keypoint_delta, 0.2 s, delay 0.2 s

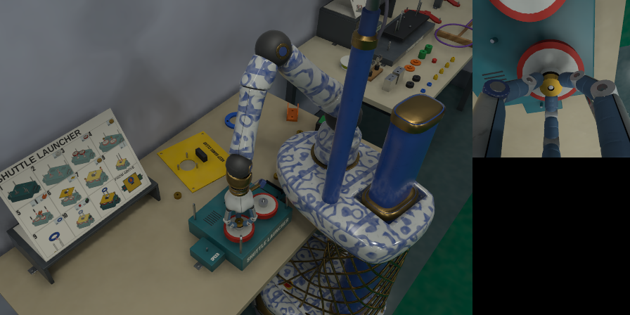R 9 1150 888, 1 100 0, 14 0 -99, 22, tips 0 -19 147, 16 9 146, -17 10 147. Base. Camera 2022, 0 70 71, 100 0 0

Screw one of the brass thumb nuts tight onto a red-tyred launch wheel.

R500500500524500478476500522t500510496i489494494m510492495 B500500500
